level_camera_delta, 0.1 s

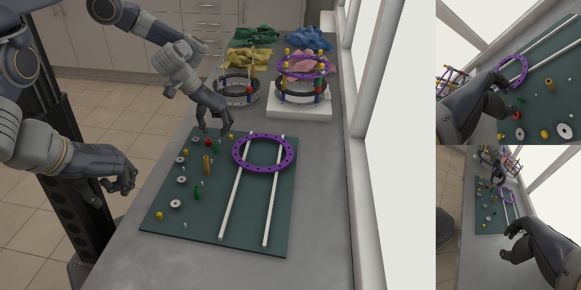R -214 423 410, 0 100 0, 75 0 66, 33, tips 14 23 125, 24 71 125, 6 71 126, -10 40 66, -21 39 59. L -35 552 776, 0 100 0, -99 0 16, 34, tips 15 -22 125, 24 -72 126, 6 -71 125, -10 -40 66, -22 -39 59. Base. Camera 641, -3 62 79, 100 4 0

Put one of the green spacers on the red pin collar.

R500500501500500500499t500500500m500501500r500501499l500500500 L498513499499501500500t500500499r500500500l500500499 B500500500
